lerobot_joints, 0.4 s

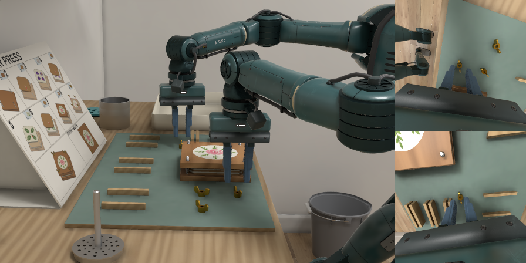R joints 93 25 -101 70 -84 83 -54, 564 -151 52, -1 0 -100, 99 14 -1, 19. L joints 79 40 -80 104 -97 94 156, 447 152 53, -1 0 -100, 100 4 -1, 26. Torso joints 311. Base. Camera 530 1041 392, 0 -96 -27, -100 0 2
{"right_j1.pos": 93.1, "right_j2.pos": 25.2, "right_j3.pos": -100.6, "right_j4.pos": 70.0, "right_j5.pos": -83.7, "right_j6.pos": 82.7, "right_j7.pos": -53.7, "right_grip.pos": 17, "left_j1.pos": 78.8, "left_j2.pos": 39.6, "left_j3.pos": -80.4, "left_j4.pos": 104.2, "left_j5.pos": -97.3, "left_j6.pos": 94.4, "left_j7.pos": 155.6, "left_grip.pos": 24, "t1.pos": 311.2, "forward.pos": 0.0, "left.pos": 0.0, "turn_left.pos": 0.0}

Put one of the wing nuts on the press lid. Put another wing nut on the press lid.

{"right_j1.pos": 92.1, "right_j2.pos": 25.1, "right_j3.pos": -101.1, "right_j4.pos": 70.3, "right_j5.pos": -85.0, "right_j6.pos": 81.3, "right_j7.pos": -53.3, "right_grip.pos": 17, "left_j1.pos": 77.4, "left_j2.pos": 40.1, "left_j3.pos": -81.0, "left_j4.pos": 104.9, "left_j5.pos": -99.0, "left_j6.pos": 92.8, "left_j7.pos": 155.8, "left_grip.pos": 24, "t1.pos": 311.1, "forward.pos": -0.1, "left.pos": 0.0, "turn_left.pos": 0.0}
